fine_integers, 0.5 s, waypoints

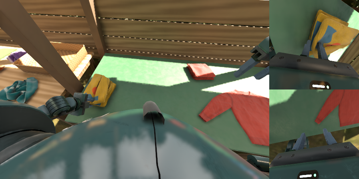R 398 -368 334, 1 0 -100, 0 -100 0, 60. L 314 319 69, 51 -3 -86, 86 -4 51, 25. Base. Head 9 54. Camera 101 11 569, 58 9 -81, 15 -99 0
39752,-36841,33394,31382,-77,183,6038,31405,31945,6883,19573,18658,4998,2458,0,0,0,1501,9484

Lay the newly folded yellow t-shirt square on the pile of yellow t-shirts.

39762,-36827,33426,31382,-76,184,6038,31087,31919,7137,19577,18653,5003,3673,0,-13,0,1492,9466
